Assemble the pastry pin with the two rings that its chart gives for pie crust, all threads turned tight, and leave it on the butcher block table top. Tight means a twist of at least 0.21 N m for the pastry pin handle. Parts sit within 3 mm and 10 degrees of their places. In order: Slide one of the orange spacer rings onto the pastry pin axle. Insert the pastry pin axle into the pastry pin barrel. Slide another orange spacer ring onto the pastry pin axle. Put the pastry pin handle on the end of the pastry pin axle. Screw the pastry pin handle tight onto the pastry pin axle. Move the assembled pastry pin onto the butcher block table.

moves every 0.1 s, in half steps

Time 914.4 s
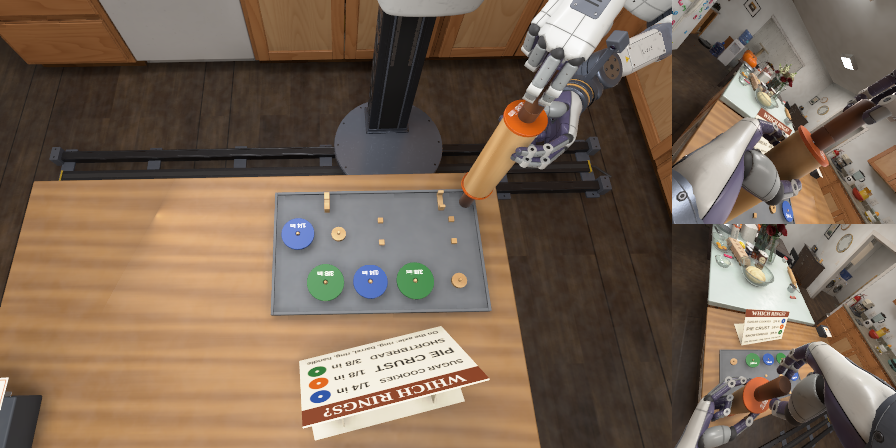C569 R575615344500600500445500416037t514520624i524572625m506572625r490541560l479539554e517584400 L577648345402500481481500598053t516486624i525419626m507418625r490457556l478458551e685665424

R497500499499390498500l500500504
R500500500499386498500r500500502l500500503
R499500498499384498500r500500502e398538474
R501500497499384498500r500500502l500500502
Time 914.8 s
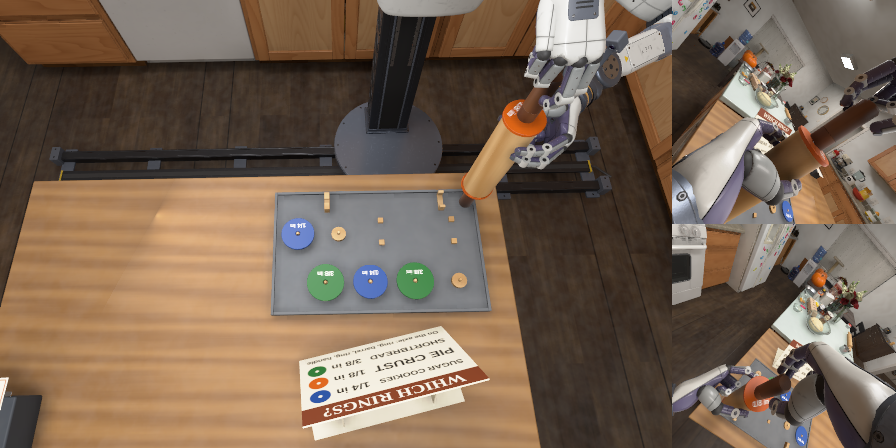C569 R575615345500600500521500402036t515521624i524572625m506572625r490541564l479539558e496587396 L577648345402500481481501598053t516486624i525419626m507418625r490457556l478458551e685665424

R502500499499384498500r500500502
R502502499499386498500e458568463
R501502497500386500500l501500501
R500502496500386500500
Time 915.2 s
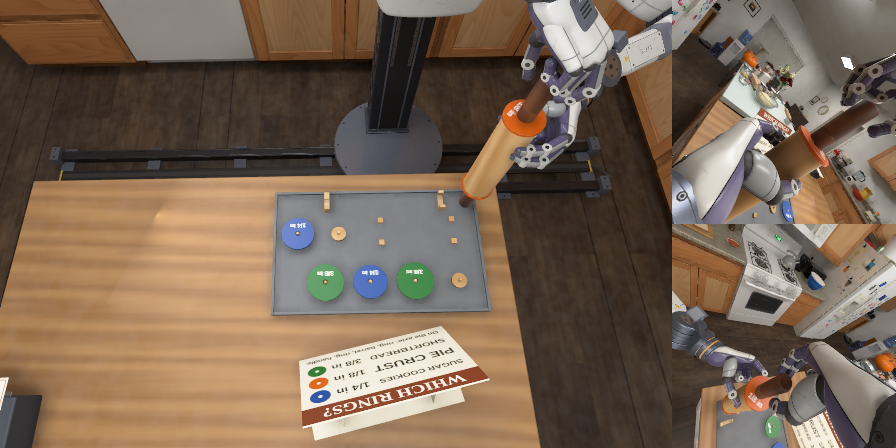C569 R575615345500600500584500446036t515521624i524572625m506572625r490541565l479539559e487600389 L576648345402500481481500598053t516486624i525419626m507418625r490457556l478458551e685665424

R501502497501386497500
R501502497501384497500t500501500i500499500m500499500e567538474
R502502499500396500500t500504500i500495500m500495500
R502500499498414501500
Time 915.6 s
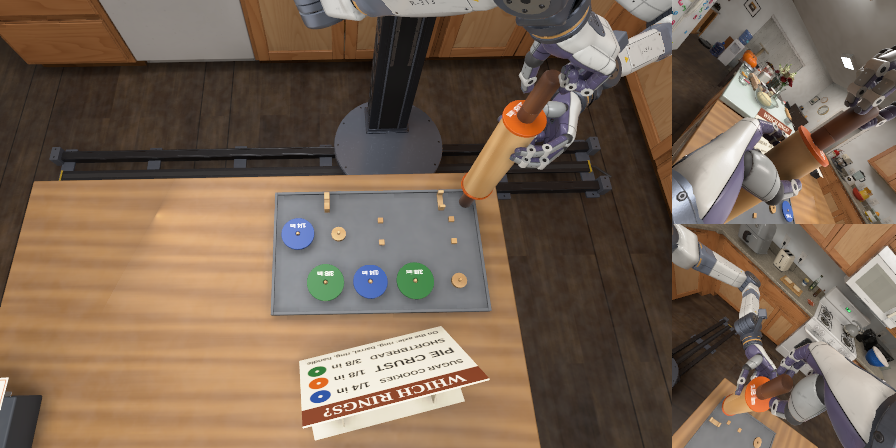C569 R575615344501600500598499518032t515523624i524570625m506570625r490541566l479539560e498608384 L576648345402500481481500598053t516486624i525419626m507418625r490457556l478458551e685665424

R503502501500442500500t500504500i500495500m500495500
R500502500500472500500t500504500i500495500m500495500
Ri500495500m501500500
Rt500503500i500495500m500501500
